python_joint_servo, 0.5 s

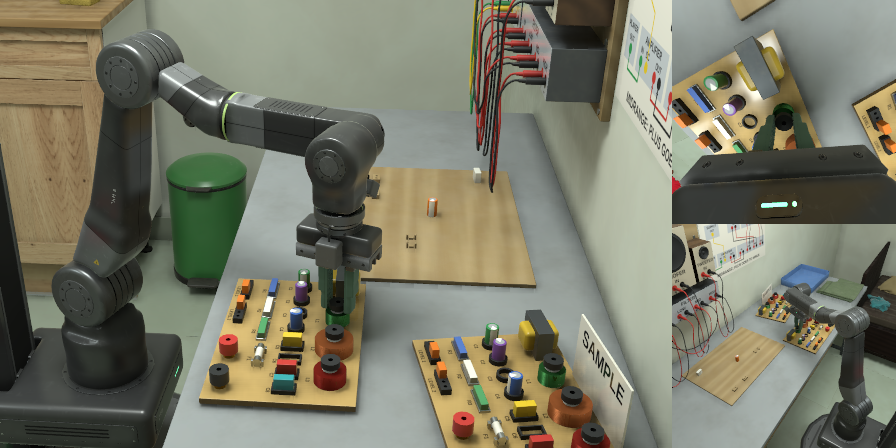R joints 21 25 65 0 90 -91, 499 -240 48, 0 1 -100, 94 -34 0, 24. Torso joints 91. Base. Camera 565 -1333 735, -6 89 -46, 100 7 1
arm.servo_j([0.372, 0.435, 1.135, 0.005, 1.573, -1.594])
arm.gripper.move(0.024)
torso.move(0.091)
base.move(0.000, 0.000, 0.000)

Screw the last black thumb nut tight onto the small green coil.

arm.servo_j([0.371, 0.433, 1.141, 0.003, 1.565, -0.394])
arm.gripper.move(0.018)
